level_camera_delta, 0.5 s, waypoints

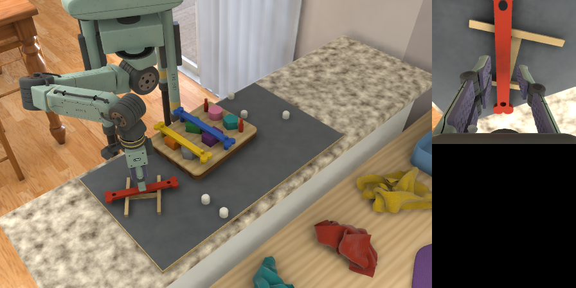R -213 882 810, 1 100 1, 29 0 -96, 34. Base. Camera 954, 0 68 74, 100 0 0

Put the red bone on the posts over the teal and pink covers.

R499528501500499500500 B500500500
